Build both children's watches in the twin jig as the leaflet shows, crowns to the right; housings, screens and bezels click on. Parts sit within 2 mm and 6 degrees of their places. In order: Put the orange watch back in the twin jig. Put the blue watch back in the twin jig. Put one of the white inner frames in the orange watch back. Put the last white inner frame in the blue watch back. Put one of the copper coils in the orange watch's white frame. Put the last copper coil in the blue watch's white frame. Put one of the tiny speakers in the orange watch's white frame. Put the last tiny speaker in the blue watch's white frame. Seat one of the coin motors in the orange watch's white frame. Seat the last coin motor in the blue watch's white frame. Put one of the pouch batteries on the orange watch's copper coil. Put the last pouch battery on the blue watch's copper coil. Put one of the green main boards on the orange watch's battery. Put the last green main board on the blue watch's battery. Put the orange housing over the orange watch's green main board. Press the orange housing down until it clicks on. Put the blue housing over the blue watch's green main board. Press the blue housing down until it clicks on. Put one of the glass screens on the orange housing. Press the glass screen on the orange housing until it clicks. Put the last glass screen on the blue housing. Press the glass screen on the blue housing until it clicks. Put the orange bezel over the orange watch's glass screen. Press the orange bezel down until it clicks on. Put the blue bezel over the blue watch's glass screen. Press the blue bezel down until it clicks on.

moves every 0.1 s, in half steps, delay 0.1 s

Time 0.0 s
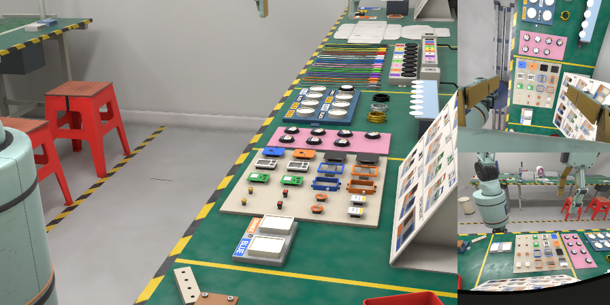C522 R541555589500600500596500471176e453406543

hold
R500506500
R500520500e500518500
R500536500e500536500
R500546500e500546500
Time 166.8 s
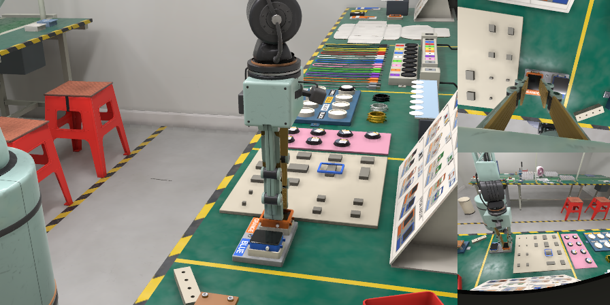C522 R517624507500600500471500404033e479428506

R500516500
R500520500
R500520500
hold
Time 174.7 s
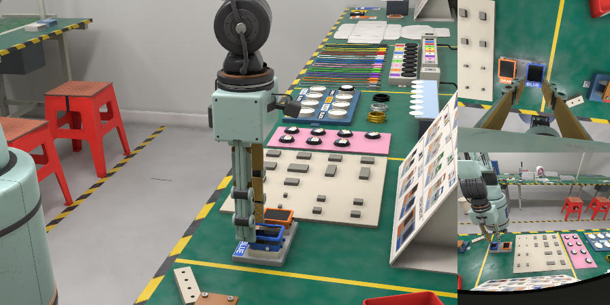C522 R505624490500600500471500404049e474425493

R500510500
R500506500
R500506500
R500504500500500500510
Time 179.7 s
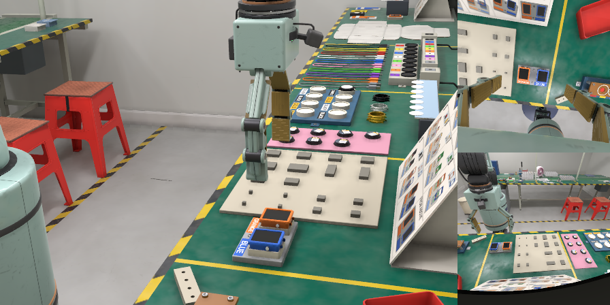C522 R514597497500600500471500404175e454412500

hold
hold
R500500500
hold
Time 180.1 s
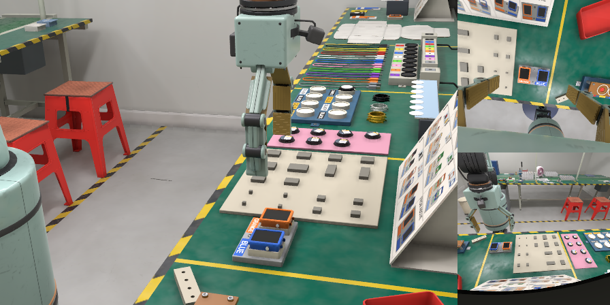C522 R514596498500600500471500404176e453411500

hold
hold
hold
hold
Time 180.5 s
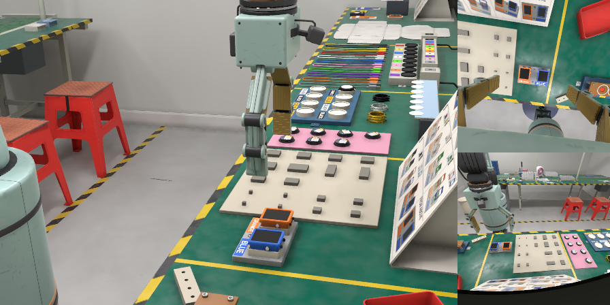C522 R514596498500600500471500404176e453411500

hold
hold
hold
hold
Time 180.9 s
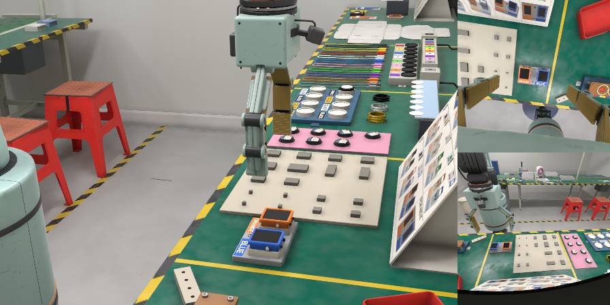C522 R514596498500600500471500404176e453411500

done
